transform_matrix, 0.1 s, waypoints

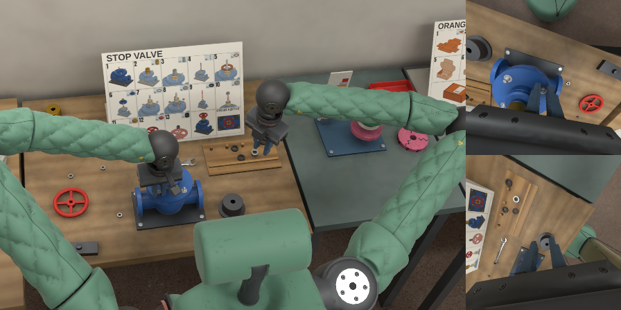R 578 -239 991, 0 0 -100, -83 -56 0, 23. L 543 60 928, 7 0 -100, 1 100 0, 12. Base. Camera -459 309 2437, 56 -25 -79, -29 -95 10
right matrix: 0.559 -0.829 -0.002 0.578 -0.829 -0.559 0.002 -0.239 -0.003 0.001 -1.000 0.991; gripper: 0.023
left matrix: -0.998 0.006 0.068 0.543 0.006 1.000 0.001 0.060 -0.068 0.001 -0.998 0.928; gripper: 0.012
base: 0.000 0.000 0.000

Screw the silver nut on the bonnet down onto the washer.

right matrix: 0.559 -0.829 0.002 0.579 -0.829 -0.559 -0.002 -0.238 0.003 0.000 -1.000 0.991
left matrix: -0.886 0.460 0.060 0.543 0.459 0.888 -0.029 0.061 -0.066 0.001 -0.998 0.928; gripper: 0.009
